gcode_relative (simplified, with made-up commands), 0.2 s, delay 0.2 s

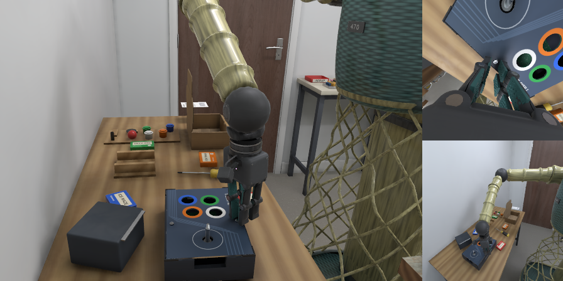R 603 207 82, -7 -3 -100, 28 -96 1, 18. Base. Camera 894 747 495, -33 -86 -38, -94 35 3

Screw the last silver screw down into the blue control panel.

G91 G1 X0.0 Y0.0 Z0.0 A0.1 B0.0 C-0.7 S8.4
